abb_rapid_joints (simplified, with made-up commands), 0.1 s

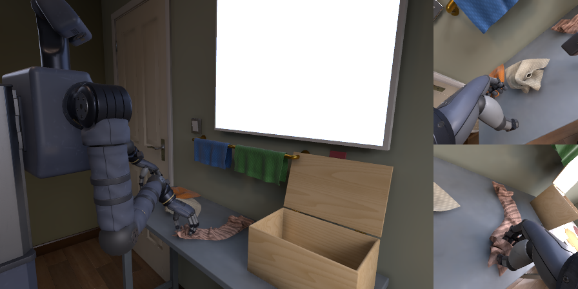R joints -1 5 -34 105 -35 -96 80, 414 -141 17, 2 -2 -100, 64 -77 3, 29, tips 15 23 125, 21 67 125, 4 67 125, -13 67 121, -27 69 110. L joints 42 48 -71 124 20 -75 67, 453 139 130, 0 -1 -100, -99 14 0, 73, tips 15 -3 125, 21 -91 126, 4 -91 125, -12 -92 122, -28 -93 108. Torso joints 799. Camera -224 -815 506, 77 62 -15, 63 -77 1
T_ROB_R: MoveAbsJ [-1.1,5.3,-34.5,104.9,-34.7,-95.7,79.6], v10, fine, tool0;
T_ROB_R: g_MoveTo 29.1;
T_ROB_R: Set_thumb [14.8,23.3,124.7];
T_ROB_R: Set_index [20.8,67.4,125.4];
T_ROB_R: Set_middle [3.8,67.4,124.8];
T_ROB_R: Set_ring [-12.6,66.7,121.5];
T_ROB_R: Set_little [-27.3,69.2,109.5];
T_ROB_L: MoveAbsJ [41.9,47.7,-71.2,124.0,20.5,-74.7,66.6], v10, fine, tool0;
T_ROB_L: g_MoveTo 72.7;
T_ROB_L: Set_thumb [14.9,-3.0,124.7];
T_ROB_L: Set_index [20.9,-90.7,125.6];
T_ROB_L: Set_middle [4.1,-90.6,125.3];
T_ROB_L: Set_ring [-12.1,-92.0,121.7];
T_ROB_L: Set_little [-27.7,-92.8,107.9];
Set_torso [799.0];

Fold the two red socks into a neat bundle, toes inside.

T_ROB_R: MoveAbsJ [-1.0,5.5,-34.1,104.5,-34.1,-95.3,79.5], v20, fine, tool0;
T_ROB_R: g_MoveTo 19.7;
T_ROB_R: Set_thumb [14.8,29.3,124.7];
T_ROB_R: Set_index [20.8,62.4,125.4];
T_ROB_R: Set_middle [3.8,63.4,125.8];
T_ROB_R: Set_ring [-12.6,62.5,121.4];
T_ROB_R: Set_little [-27.4,65.1,109.5];
T_ROB_L: MoveAbsJ [42.0,47.6,-71.2,123.9,20.6,-74.7,66.6], v10, fine, tool0;
T_ROB_L: g_MoveTo 73.1;
T_ROB_L: Set_thumb [15.1,-2.6,124.7];
T_ROB_L: Set_index [20.9,-90.3,125.6];
T_ROB_L: Set_ring [-12.2,-92.4,121.7];
T_ROB_L: Set_little [-27.2,-92.4,107.6];
